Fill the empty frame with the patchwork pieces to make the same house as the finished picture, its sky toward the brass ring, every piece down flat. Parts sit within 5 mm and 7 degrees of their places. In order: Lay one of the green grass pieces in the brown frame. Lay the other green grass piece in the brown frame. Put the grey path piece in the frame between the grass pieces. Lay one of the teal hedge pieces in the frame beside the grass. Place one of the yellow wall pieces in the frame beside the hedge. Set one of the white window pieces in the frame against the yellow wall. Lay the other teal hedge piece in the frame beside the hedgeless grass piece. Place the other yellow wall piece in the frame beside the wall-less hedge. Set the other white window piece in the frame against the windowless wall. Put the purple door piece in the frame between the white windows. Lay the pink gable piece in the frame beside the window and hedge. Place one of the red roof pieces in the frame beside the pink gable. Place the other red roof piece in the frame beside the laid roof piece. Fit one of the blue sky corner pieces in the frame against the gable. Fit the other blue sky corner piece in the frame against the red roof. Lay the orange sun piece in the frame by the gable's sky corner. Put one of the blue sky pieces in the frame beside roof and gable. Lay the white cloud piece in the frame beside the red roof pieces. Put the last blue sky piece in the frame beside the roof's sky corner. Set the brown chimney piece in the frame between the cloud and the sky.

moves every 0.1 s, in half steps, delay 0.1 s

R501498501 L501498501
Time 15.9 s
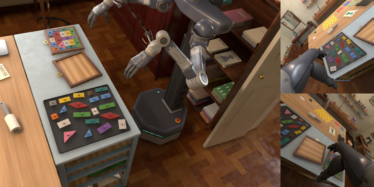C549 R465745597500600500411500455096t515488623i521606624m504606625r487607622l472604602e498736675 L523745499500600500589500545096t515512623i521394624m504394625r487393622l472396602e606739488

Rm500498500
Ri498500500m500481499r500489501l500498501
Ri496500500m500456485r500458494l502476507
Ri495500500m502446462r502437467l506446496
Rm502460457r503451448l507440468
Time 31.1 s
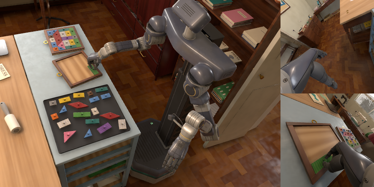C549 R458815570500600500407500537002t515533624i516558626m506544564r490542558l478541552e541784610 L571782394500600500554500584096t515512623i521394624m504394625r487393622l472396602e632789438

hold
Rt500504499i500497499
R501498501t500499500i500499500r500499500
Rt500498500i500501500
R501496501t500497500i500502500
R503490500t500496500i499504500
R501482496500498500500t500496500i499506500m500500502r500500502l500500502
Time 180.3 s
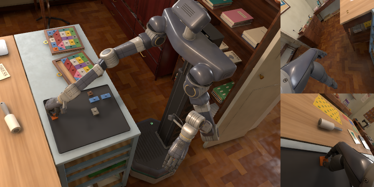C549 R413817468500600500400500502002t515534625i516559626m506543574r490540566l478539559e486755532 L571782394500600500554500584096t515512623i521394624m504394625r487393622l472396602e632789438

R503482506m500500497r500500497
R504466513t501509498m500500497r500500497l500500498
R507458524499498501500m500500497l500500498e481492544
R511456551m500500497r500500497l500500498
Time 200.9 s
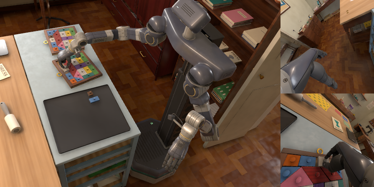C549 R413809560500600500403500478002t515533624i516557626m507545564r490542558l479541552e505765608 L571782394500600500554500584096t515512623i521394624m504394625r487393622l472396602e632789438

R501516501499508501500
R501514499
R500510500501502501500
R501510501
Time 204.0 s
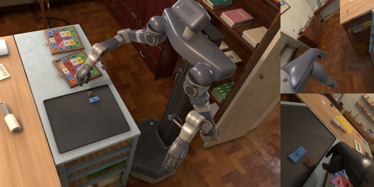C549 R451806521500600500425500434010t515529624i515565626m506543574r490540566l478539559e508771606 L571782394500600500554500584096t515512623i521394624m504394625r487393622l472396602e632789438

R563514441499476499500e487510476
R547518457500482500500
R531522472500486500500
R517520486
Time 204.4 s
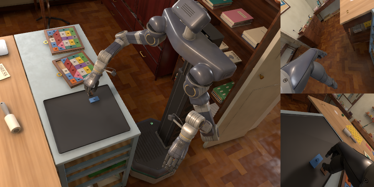C549 R465808508500600500438500422010t515529624i515565626m506543574r490540566l478539559e505773601 L571782394500600500554500584096t515512623i521394624m504394625r487393622l472396602e632789438

R507516496
hold
hold
hold
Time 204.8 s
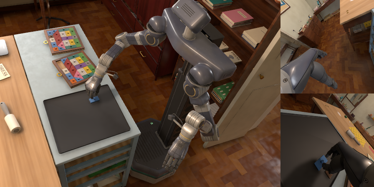C549 R467812505500600500440500420010t515529624i515565626m506543574r490540566l478539559e506775600 L571782394500600500554500584096t515512623i521394624m504394625r487393622l472396602e632789438

hold
hold
R500500503
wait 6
R501512501
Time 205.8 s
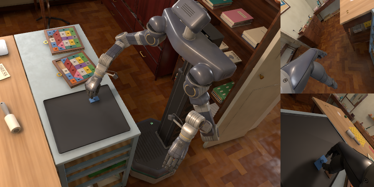C549 R466812506500600500440500420010t515529624i515565626m506543574r490540566l478539559e506775600 L571782394500600500554500584096t515512623i521394624m504394625r487393622l472396602e632789438

R503524500
R504524501
R501518501t500504500i500494499
R501512501t500505500i500493500
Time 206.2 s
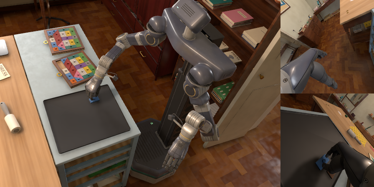C549 R467816506500600500440500420010t515529624i515565626m506543574r490540566l478539559e508776600 L571782394500600500554500584096t515512623i521394624m504394625r487393622l472396602e632789438

R501506501t500505500
Rt500504500i501494500
Rt500499500i501493500
Rt500501499i501494499
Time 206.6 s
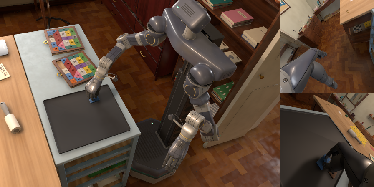C549 R467817506500600500440500420003t515533625i516559626m506543574r490540566l478539559e508777600 L571782394500600500554500584096t515512623i521394624m504394625r487393622l472396602e632789438

Rt501506498i501493497m500500499
R500494503t501511497i501493496m500500497r500500497l501500497
R501484504i501494497
R496468507500504500500t501509498m500500497r500500497
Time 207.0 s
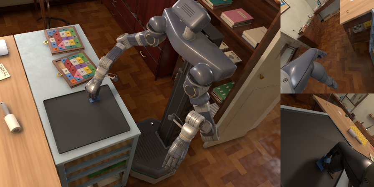C549 R467817506500600500440500420003t515532624i516557626m506543573r490540565l479539558e508777600 L571782394500600500554500584096t515512623i521394624m504394625r487393622l472396602e632789438

R487458515500508500500i501492497m500500497r500500497l500500498
R474456531500516500500i502491497m500500497l500500498e493480513
R460460548500526500500m500500497r500500497l500500498e498480518
R450472558500532500500
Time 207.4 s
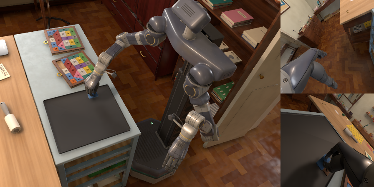C549 R463809509500600500435500424002t515533624i516558626m506544569r491540561l479540555e506774602 L571782394500600500554500584096t515512623i521394624m504394625r487393622l472396602e632789438

R444486563500536500500m500500497r499501498l500501498
R441494563500538500500
R444498563500536500500e508498509
R444500563500536500500m500501498r500501499l500501499e506496509
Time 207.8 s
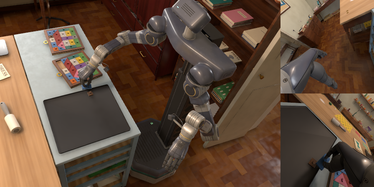C549 R451805522500600500417500444002t515533624i517558626m506544566r490541559l479540553e509773605 L571782394500600500554500584096t515512623i521394624m504394625r487393622l472396602e631789438

R443498565501536501500e503496506
R441498563501536501500e499498501
R444500563500536500500e494496500
R444500563500536500500e492494500
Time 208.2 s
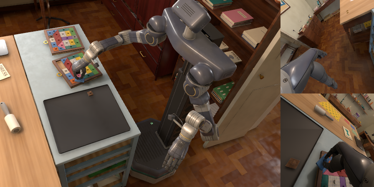C549 R439805536500600500405500468003t515533624i517558626m506545564r490542558l478541552e510772606 L571782394500600500554500584096t515512623i521394624m504394625r487393622l472396602e631789438

R443498562501536501500e489492497
R443498562501536501500e486490494
R444498563500538500500e482490493
R444498563501538501500e479488493
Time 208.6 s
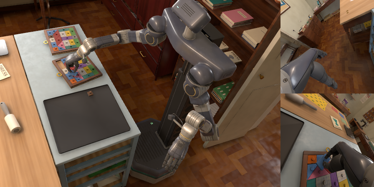C549 R426806550500600500400500495003t515533624i517558626m506545564r490542558l478541552e507770605 L571782394500600500554500584096t515512623i521394624m504394625r487393622l472396602e631789438

R444498560501536501500e476486490
R444498563501536501500e476484487
R446500562500536500500e473482484
R450502558500532500500t502508498i500492497r500501500e473482484
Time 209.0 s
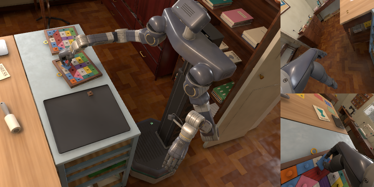C549 R413805564500600500403500523003t515533624i517558626m506545564r490542558l478541552e502767603 L571782394500600500554500584096t515512623i521394624m504394625r487393622l472396602e632789438

R456504549500528503500e475484483
R466508539500524503500e479488484
R476512529501518501500
R487512518
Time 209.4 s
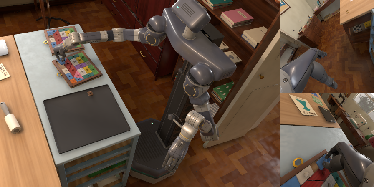C549 R403807574500600499410500544003t516533624i516558626m506545564r490542558l478541552e497764600 L571782394500600500554500584096t515512623i521394624m504394625r487393622l472396602e631789438

R496510507501504501500
hold
hold
hold
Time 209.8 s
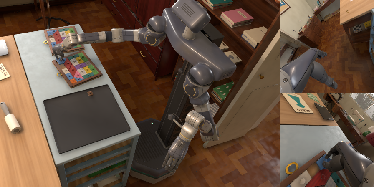C549 R401809577500600500413500549003t516533624i516558626m506545564r490542558l478541552e496764599 L571782394500600500554500584096t515512623i521394624m504394625r487393622l472396602e632789438

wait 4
R501498499
hold
hold
hold
R503508500
R504518499500498500500
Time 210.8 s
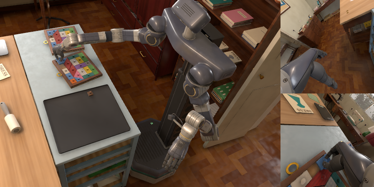C549 R401809577500600500412500548003t516533624i516558626m506545564r490542558l478541552e496764598 L571782394500600500554500584096t515512623i521394624m504394625r487393622l472396602e632789438

R504518499
R501510501
R501508501
R503510500
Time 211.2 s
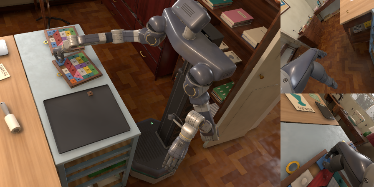C549 R401813577500600500412500548003t516533624i516558626m506545564r490542558l478541552e496765598 L571782394500600500554500584096t515512623i521394624m504394625r487393622l472396602e632789438

R503510500
R503508500
R500504503
R499500504
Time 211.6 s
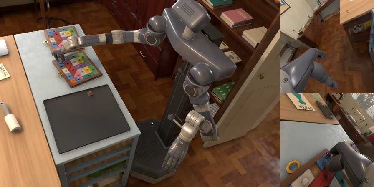C549 R401815577500600500412500548003t516533624i516558626m506545564r490542558l478541552e497766597 L571782394500600500554500584096t515512623i521394624m504394625r487393622l472396602e632789438

R499500504
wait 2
Rt500506498i501494498
R501498501t500502500i500498500
Rt500499500i500501500
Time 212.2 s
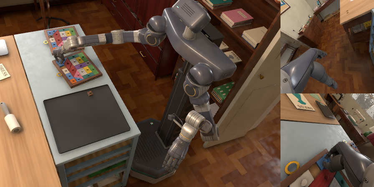C549 R401815577500600500412500548003t515533624i516557626m506545564r490542558l478541552e496766597 L571782394500600500554500584096t515512623i521394624m504394625r487393622l472396602e632789438

Rt500498500i500502500
R503490500t500497500i499503500
R506482497t500496500i499505500
R511470489500498500500t500497500i499506500m500501503r500498503l500500502
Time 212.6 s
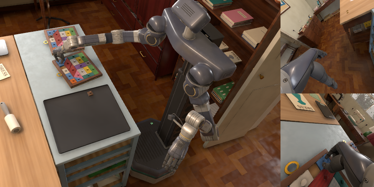C549 R401814577500600500412500548007t515530625i515560626m506545564r490542558l478541552e496766597 L571782394500600500554500584096t515512623i521394624m504394625r487393622l472396602e631789438

R521464479500496500500t500499500m500501504r500499505l500500503
R539464462500492500500i500502500m500500505l500498505e510498516
R557470447499488499500m500500504r500500503l500499503e515506516
R568480436499486499500m500498505r500500502e520516509
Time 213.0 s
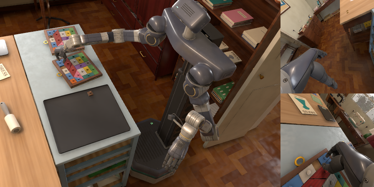C549 R407807571500600500410499544012t515528625i515565626m506545569r490541562l478540556e498766600 L571782394500600500554500584096t515512623i521394624m504394625r487393622l472396602e632789438

R574492427500486500500m500498504r500500502l501500502e520522503
R576496423500486500500m500499503r500500502e517522497
R576498426499486499500m500500502e514522494
R576500426499484499500r500499501l500499501e511520492
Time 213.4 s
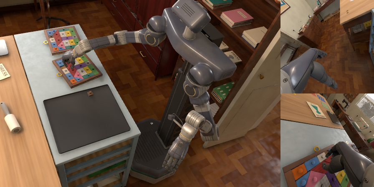C549 R422805555499600500406499534011t515528625i515565626m507543573r490541565l479540558e502770601 L571782394500600500554500584096t515512623i521394624m504394625r487393622l472396602e631789438

R576500426500484500500r500499501e507518487
R576500426500484500500e503516483
R576500426500484497500e499516479
R576500426500484497500e495514474
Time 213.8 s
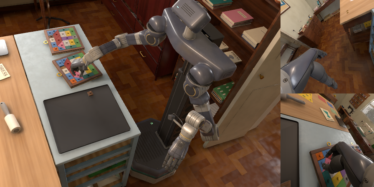C549 R439806538499600500403499522011t515528625i515565626m507543574r490540566l478539559e504774599 L571782394500600500554500584096t515512623i521394624m504394625r487393622l472396602e631789438

R574504427500486500500e492514472
R567508434500486500500e493514470
R559514443500488500500e496514473
R543518458500492500500
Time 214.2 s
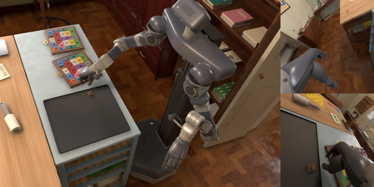C549 R454807523500600500401500512011t515528625i515565626m507543574r490540566l478539559e503778593 L571782394500600500554500584096t515512623i521394624m504394625r487393622l472396602e632789438

R530522473499494499500
R517520486
R507516496
hold
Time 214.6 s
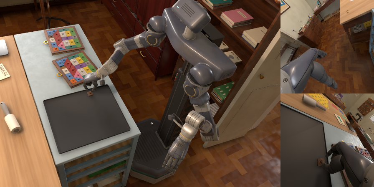C549 R459811517500600500400500508011t515528625i515565626m507543574r490540566l478539559e504780590 L571782394500600500554500584096t515512623i521394624m504394625r487393622l472396602e631789438

hold
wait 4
R500500503
hold
hold
